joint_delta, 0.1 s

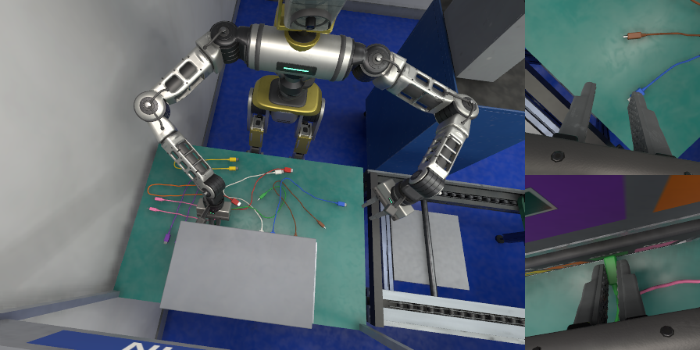R joints 77 40 -105 90 53 -53 66, 550 -199 54, 46 1 -89, 2 -100 0, 11. L joints 60 73 -59 106 91 -77 -25, 443 314 192, 20 -28 -94, -82 -57 0, 34. Torso joints 456. Base. Camera 667 -42 971, -35 -1 -94, -14 99 4

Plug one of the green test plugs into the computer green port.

R497484504465504514485489 L501494499492499498498500 B500500500
